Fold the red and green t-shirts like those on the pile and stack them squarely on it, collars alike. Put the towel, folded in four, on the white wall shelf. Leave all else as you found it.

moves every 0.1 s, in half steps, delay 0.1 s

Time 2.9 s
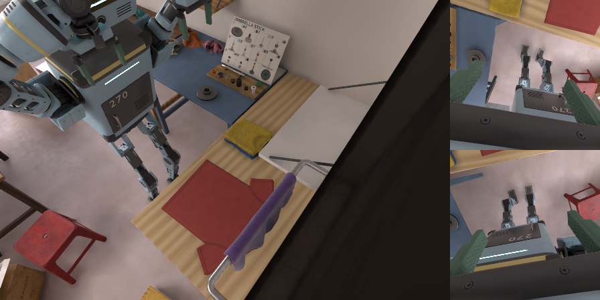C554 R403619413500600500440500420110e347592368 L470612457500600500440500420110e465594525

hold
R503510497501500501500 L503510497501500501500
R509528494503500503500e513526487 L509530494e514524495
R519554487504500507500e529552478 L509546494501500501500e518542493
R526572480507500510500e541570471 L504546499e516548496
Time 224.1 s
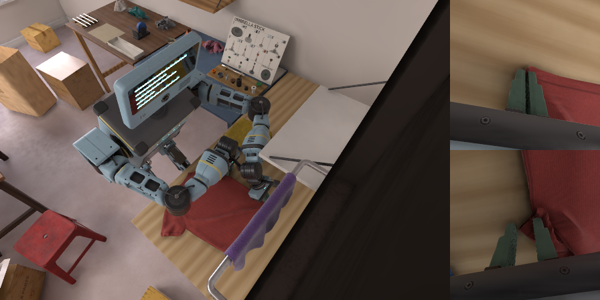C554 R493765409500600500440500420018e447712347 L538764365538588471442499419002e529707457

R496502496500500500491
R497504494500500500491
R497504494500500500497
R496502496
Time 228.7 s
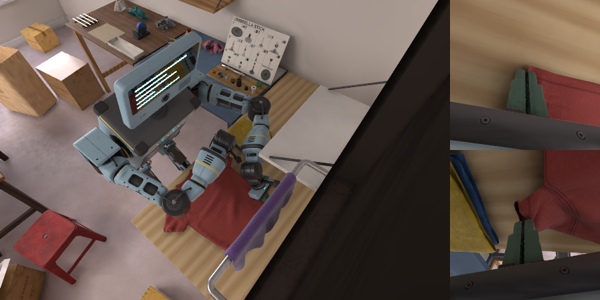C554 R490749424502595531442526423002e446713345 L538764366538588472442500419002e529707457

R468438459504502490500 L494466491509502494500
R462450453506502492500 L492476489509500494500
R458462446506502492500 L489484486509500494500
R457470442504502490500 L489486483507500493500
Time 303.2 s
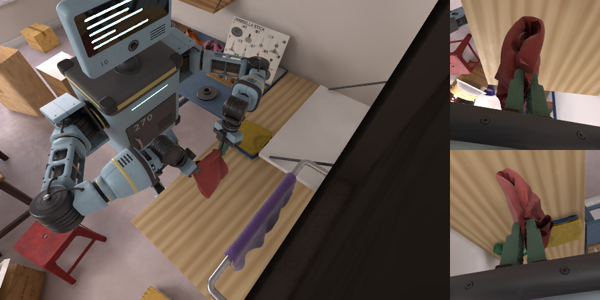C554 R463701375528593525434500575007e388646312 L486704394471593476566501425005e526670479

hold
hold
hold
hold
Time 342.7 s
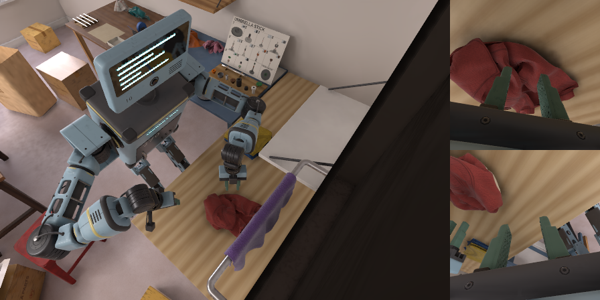C554 R440724350523591534404528491040e357692305 L496746376497599483600504506036e523707457

R486496489514518500500 L460500500511476503500
R486496491514516500500 L462500498511476503500
R486496491511516500500 L462500498510474502500
R486496491511516500500 L466500500510474502500e490492473
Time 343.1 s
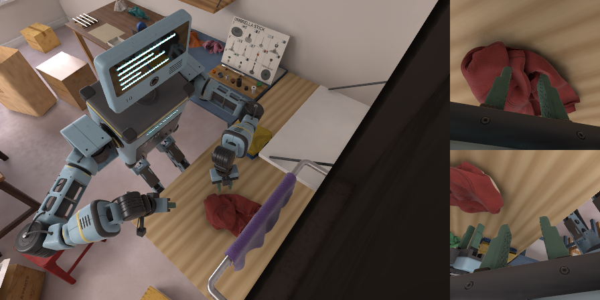C554 R436723348527588539404527507040e348691306 L487746376497600490597505525036e520708451

R487496493514518500500 L469502500508476503500e496480476
R489496494517518500500 L472508500507478501500e493488479
R489496494521516499500 L475514500506478497500e487500481
R489496494521516499500 L477522500506480497500e490498484
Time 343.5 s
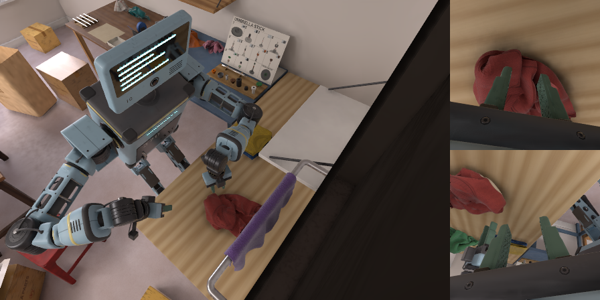C554 R433722346533583544406525522040e340689308 L480747376498600496590504543036e518706445

R490496496520516500500 L477524500506482497500e493492484
R496496499511510500500 L486516500503488497500e497490489
hold
hold
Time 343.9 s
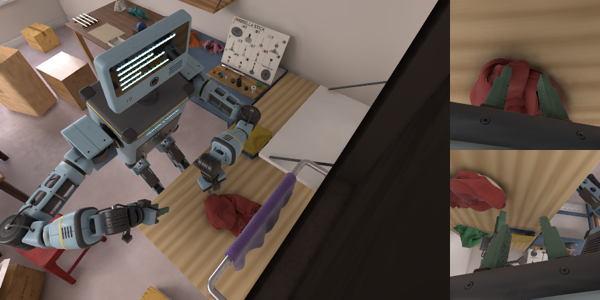C554 R432721345538577551409522535040e334687311 L476751376500600500584500554036e516705442

R500500500500500500500
hold
hold
hold
L501506499
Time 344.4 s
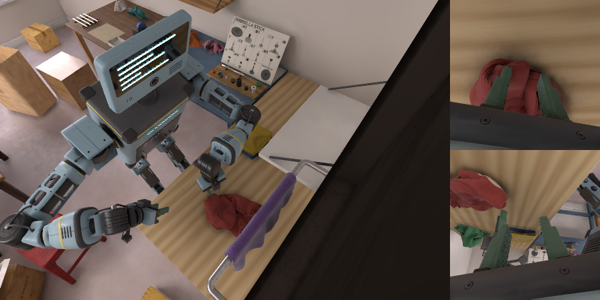C554 R432721345538577551409522535040e334687311 L476751376500600500584500554036e516705442

L503510497
L503512497
L500510497
L500512497501500501500
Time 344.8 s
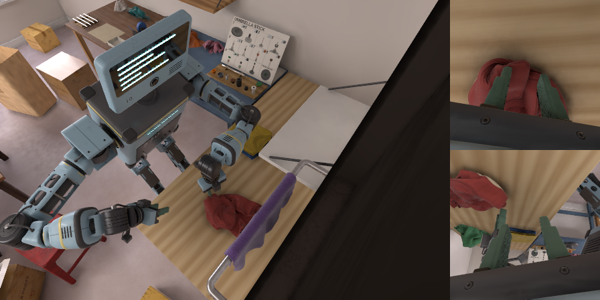C554 R432721345538577551409522535040e334687311 L476753376500600500584500554036e516706442

L503512497
L503512497
L500510497
L500510497
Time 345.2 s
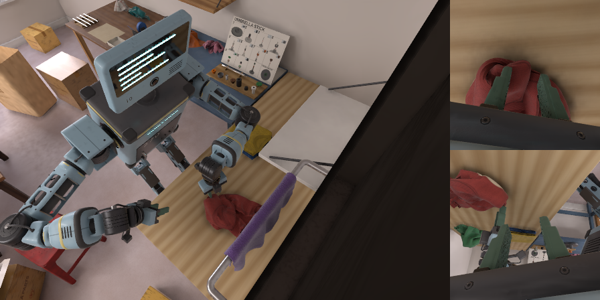C554 R432721345538577551409522535040e334687311 L477755375500600500584500554036e515707442

L501510499
L500512500
L500512500
L500512500
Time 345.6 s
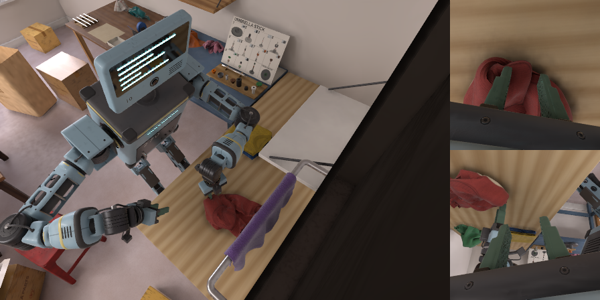C554 R432721345538577551409522535040e334687311 L476758375500600500584500554036e515708442

L500512500
L501512499
L501512499
L499510499
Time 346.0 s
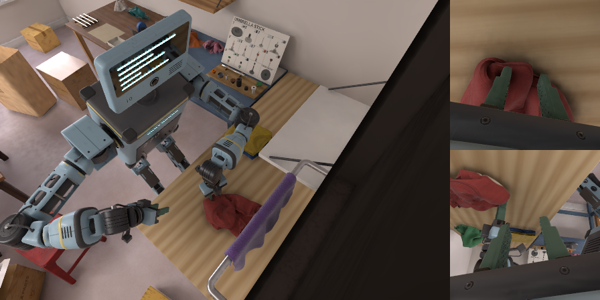C554 R432721345538577551409522535040e334687311 L477760375500600500584500554036e515709442

L500510500
L500512500
L500512500
L500508500
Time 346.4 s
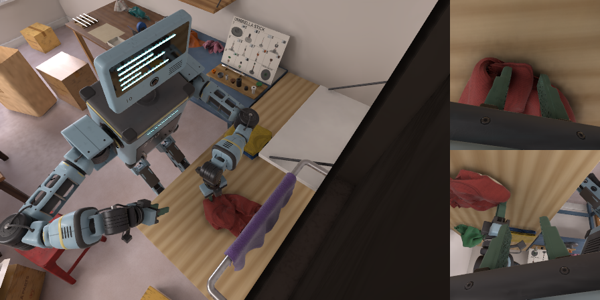C554 R432721345538577551409522535040e334687311 L477763375500600500584500554036e514710442

hold
hold
L500502500500498500494
L497502500
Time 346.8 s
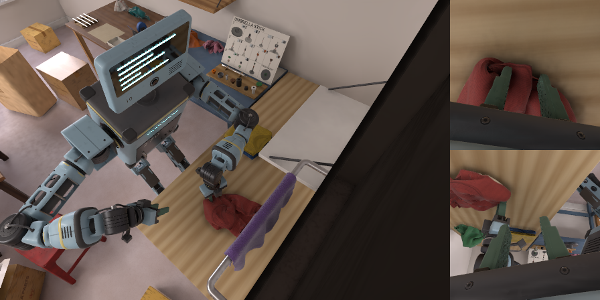C554 R432721345538577551409522535040e334687311 L477764375500600500584500554036e514711442

L497500500499500499490
L497500497499500499490
L497500497500500500492
hold
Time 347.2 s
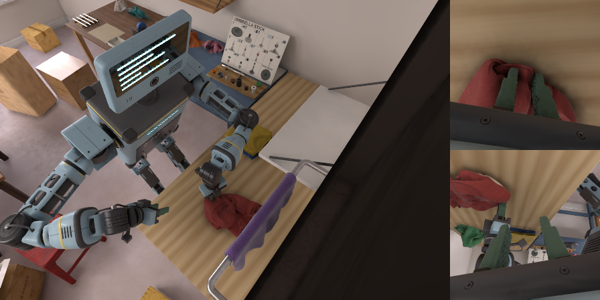C554 R432721345538577551409522535040e334687311 L476764374500600499584500555020e514711442

L499500499500500500495
L497500497
L497502497
L497502497
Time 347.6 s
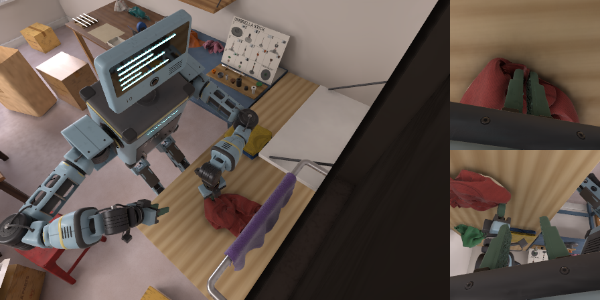C554 R432721345538577551409522535040e334687311 L475764374500600500584500555006e514711441

L496502499500500500495
hold
L500500500
hold
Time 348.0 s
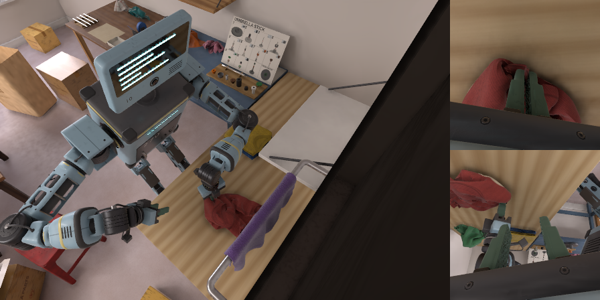C554 R432721345538577551409522535040e334687311 L475764374500600500584500555004e513711441

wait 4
L500480508500504500500
L500458517500508500500
L500450520501510499500
L500452520503510500500
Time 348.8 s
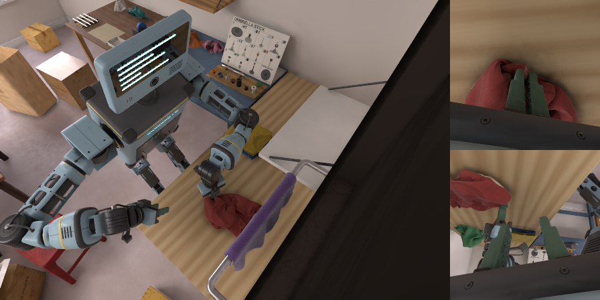C554 R432721345538577551409522535040e334687311 L475759375500600499585500552004e515709442

L500458517501514501500
L500462514500516500500
L497464514500516500500
L498466513500518500500
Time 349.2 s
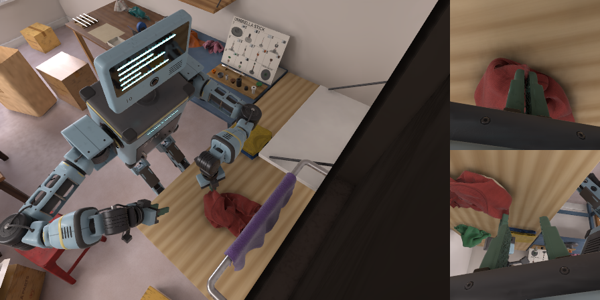C554 R432721345538577551409522535040e334687311 L475750379500600500590500544004e517704443

L498470513500518500500
L498472513501518501500e510470504
L497474511501518501500e510460502
L497478508500518500500e507466501
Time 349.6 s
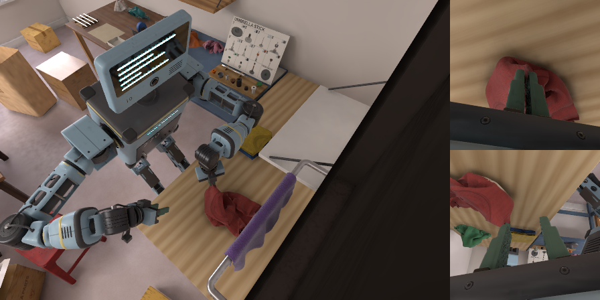C554 R432721345538577551409522535040e334687311 L474743382500600500595500531004e519699444

L497488506e504482501
L499496501500504500500
hold
hold
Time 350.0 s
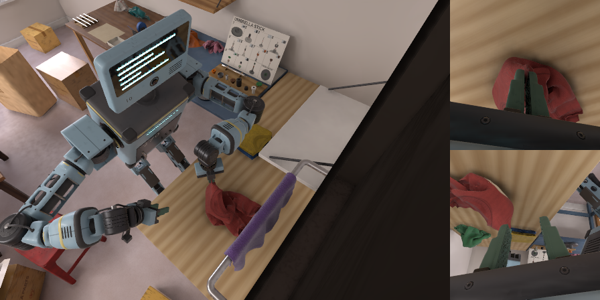C554 R432721345538577551409522535040e334687311 L474740383500600500597500523004e520695445

hold
L500500500
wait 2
R499504499503502500500 L506490503499508501500
R499506496507504501500 L510482504494514503500
R499508496508506500500 L511476503494518503500
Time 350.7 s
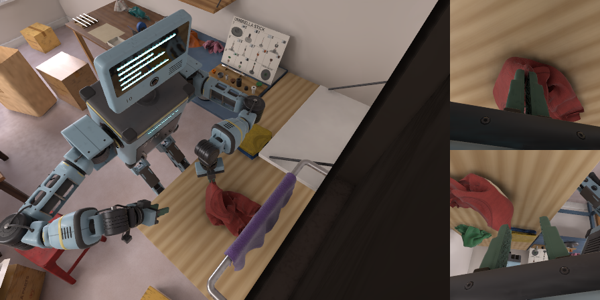C554 R431721345539576552409521536040e334687311 L475739384499600499598501520004e520694445

R499508496508506500500 L513478504494518503500
R497508494508504500500 L510478504494518503500
R499508493506504500500 L511478506494518503500
R500508494506506500500 L511478506494518503500
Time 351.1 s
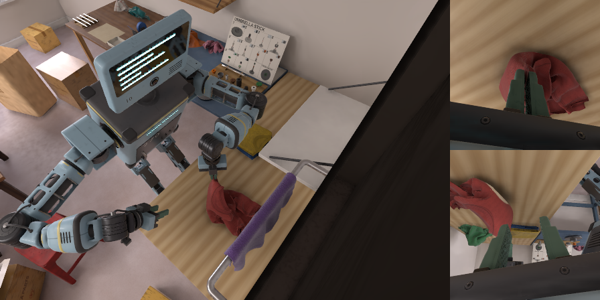C554 R431723344540573555410519540040e332687312 L477735384497600495600503508004e523693449

R501506496508506500500 L510480504494516503500
R501506496508504500500 L510480504491516503500
R500506494507504501500 L510480504493518504500
R501508496507506501500 L511480506494518503500
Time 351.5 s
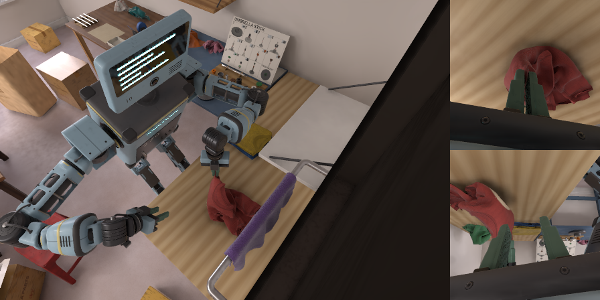C554 R431725342542570558412516545040e331687313 L479729386494599490600506494004e525691453

R503508497507506499500 L511480506494518503500
R503506497507504499500 L511480506493518501500
R501506496507504501500 L508480506493516501500
R503506497507504501500 L508480506492516500500
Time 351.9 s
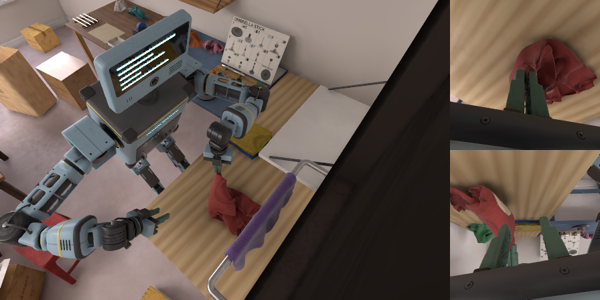C554 R432726342544567560414513549040e330687313 L482725387491599486598507480004e527690457

R504506499507504501500 L510480507490516498500
R506506497507506501500 L511480506490516498500
R504506496507506501500 L511482506490516498500
R504506496507504501500 L508482506492516497500
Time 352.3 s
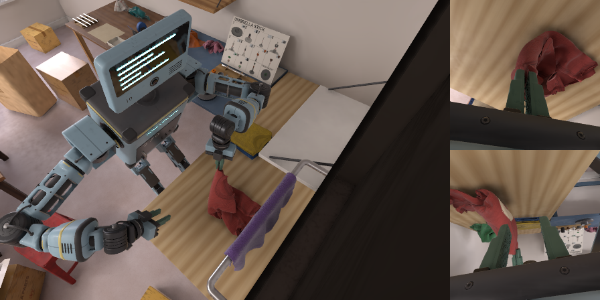C554 R433727341546564561416510553040e331688313 L484721388490598481595504470004e528689462

R506504494507504501500 L508482506492516497500
R507504496508504503500 L510480507490516498500
R507506496510504502500 L510482507490516498500
R507506496508504500500 L510482507489516497500
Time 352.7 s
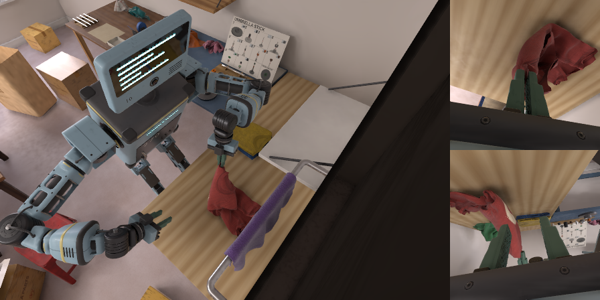C554 R434728340547561564417504556040e331689312 L486717390489596475590500457004e529688466

R506506494507506501500 L508482506489516497500
R506504494507506501500 L510482507492516497500
R507504496507504501500 L508484506492514497500
L504490504
